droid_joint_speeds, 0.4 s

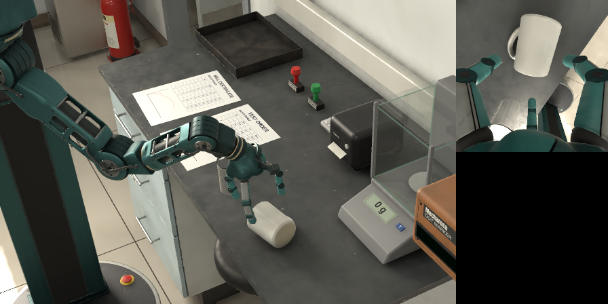R joints -45 40 82 24 -80 143, 461 443 89, 13 12 -98, -9 -99 -14, 115, tips 0 -66 152, 57 33 152, -57 33 152. Torso joints 600. Camera 1718 -141 1278, -74 31 -60, 44 90 -8

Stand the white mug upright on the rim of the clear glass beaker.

[-0.09, 0.11, -0.25, -0.35, 0.04, 0.47, 0.22, 0.000, 0.000, 0.000, 0.000, 0.000, 0.000, 0.000, 0.000, 0.000, 0.000]
